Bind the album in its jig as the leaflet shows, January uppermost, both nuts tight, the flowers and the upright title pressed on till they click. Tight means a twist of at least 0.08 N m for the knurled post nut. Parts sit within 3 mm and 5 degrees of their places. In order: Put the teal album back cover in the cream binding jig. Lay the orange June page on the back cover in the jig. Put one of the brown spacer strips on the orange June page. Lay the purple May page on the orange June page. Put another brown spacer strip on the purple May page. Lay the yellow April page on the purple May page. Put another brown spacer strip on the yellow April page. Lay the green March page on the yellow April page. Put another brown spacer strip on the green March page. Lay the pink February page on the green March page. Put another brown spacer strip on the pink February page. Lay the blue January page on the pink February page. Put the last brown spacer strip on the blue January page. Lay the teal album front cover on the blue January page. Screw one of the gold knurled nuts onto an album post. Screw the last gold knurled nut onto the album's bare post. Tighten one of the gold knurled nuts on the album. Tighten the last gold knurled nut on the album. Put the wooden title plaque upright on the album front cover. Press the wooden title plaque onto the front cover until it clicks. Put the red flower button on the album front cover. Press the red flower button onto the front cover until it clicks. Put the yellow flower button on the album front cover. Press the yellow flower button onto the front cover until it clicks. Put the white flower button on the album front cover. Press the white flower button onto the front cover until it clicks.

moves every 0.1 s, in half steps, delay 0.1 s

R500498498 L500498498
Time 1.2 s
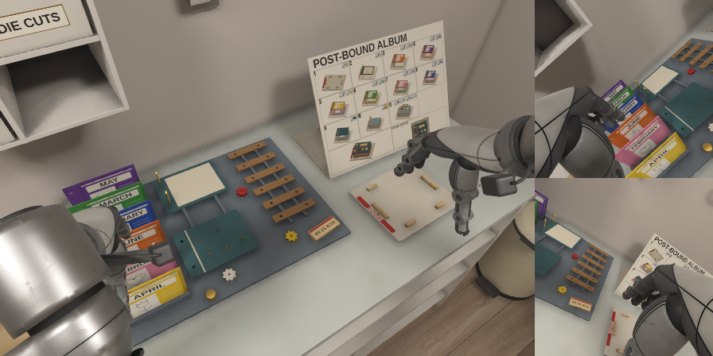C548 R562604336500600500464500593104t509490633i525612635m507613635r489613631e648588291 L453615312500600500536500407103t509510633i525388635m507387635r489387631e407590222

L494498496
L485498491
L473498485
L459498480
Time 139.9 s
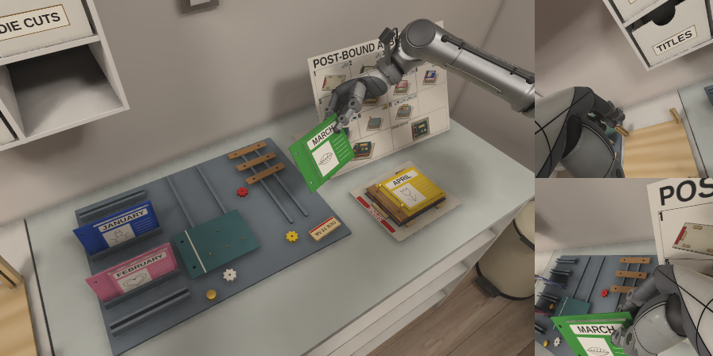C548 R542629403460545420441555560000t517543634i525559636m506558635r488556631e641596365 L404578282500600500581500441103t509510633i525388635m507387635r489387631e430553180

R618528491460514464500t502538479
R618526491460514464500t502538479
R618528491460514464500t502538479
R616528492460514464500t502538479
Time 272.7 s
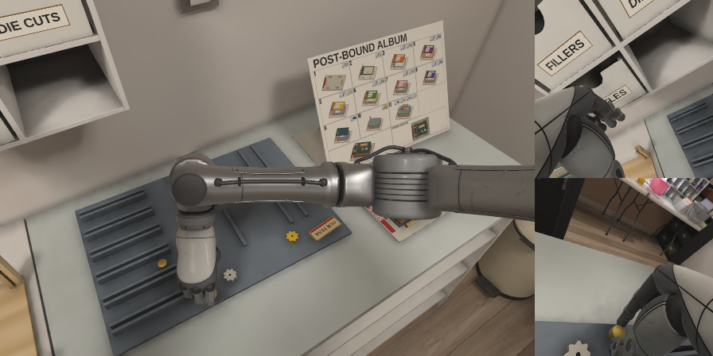C548 R476666328500600500500500400006t516534634i517565636m507547574r489544566e558608344 L418578316500600500566500425103t509510633i525388635m507387635r489387631e421553212

R502466500e497482516
R502472500e497478518
R502482500e497480514
R502490500e496486508
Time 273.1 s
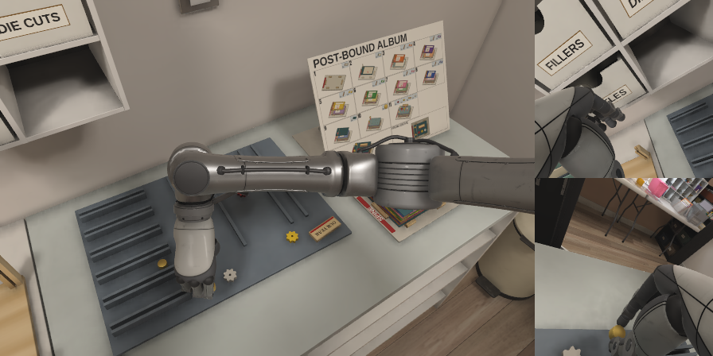C548 R476660328500600500500500400006t516534634i517565636m507547573r489545565e559605347 L418578316500600500566500425103t509510633i525388635m507387635r489387631e421553212

hold
hold
hold
R516496507500502500500
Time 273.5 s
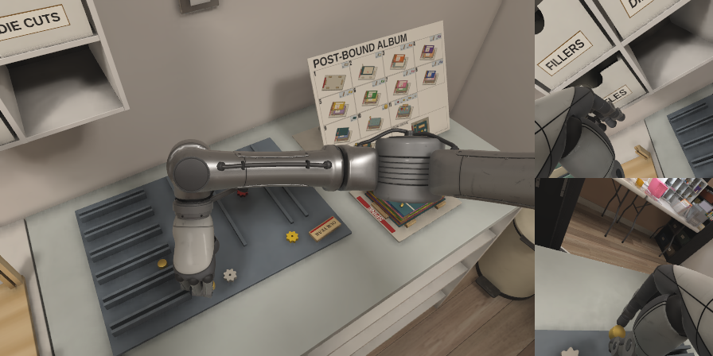C548 R476659328500600500500500400006t516534634i517565636m507547573r489545565e559603349 L418578316500600500566500425103t509510633i525388635m507387635r489387631e421553212

R531494518498502500500
R550494533496504500500
R567492548496506500500
R584490561496506500500
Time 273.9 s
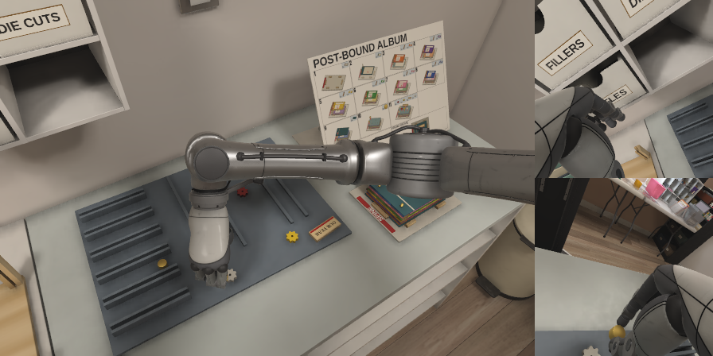C548 R484658334500600499497499400006t516534634i517565636m507547573r489545565e565605352 L418578316500600500566500424103t509510633i525388635m507387635r489387631e421553212

R596488569496506500500
R602488570494508500500
R602488570494508500500
R600488571494508498500
